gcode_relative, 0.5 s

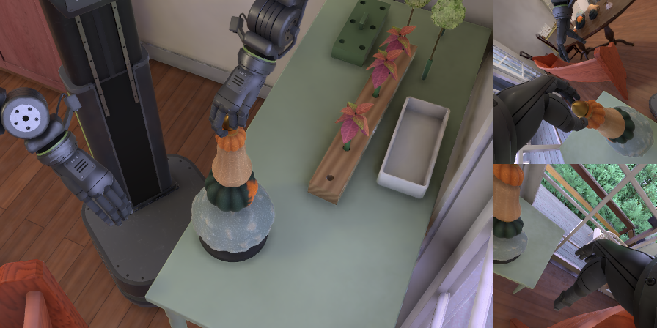R 415 -201 374, -1 1 -100, 92 39 0, 81, tips 13 -10 103, 18 89 104, 3 89 105, -11 91 102, -24 88 86. L 422 55 415, 1 0 -100, -26 97 -1, 35, tips 13 -16 104, 20 -63 106, 6 -63 105, -8 -34 55, -18 -33 50. Base. Camera 961 -279 1179, -48 33 -82, 56 83 0

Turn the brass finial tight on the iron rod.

T1 G91 G1 X0.1 Y-0.1 Z0.0
T2 G91 G1 X-2.5 Y-0.9 Z0.3 A-0.1 B1.0 C21.8 S35.1
